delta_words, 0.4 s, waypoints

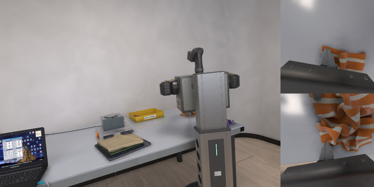R 619 529 1885, -13 99 11, -55 -16 82, 0. L 506 529 1818, 2 100 8, -48 -6 88, 0. Base. Camera 545, -1 12 99, 99 11 0

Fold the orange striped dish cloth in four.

R down 1 open 1 L left 1 down 2 open 1 B500500500
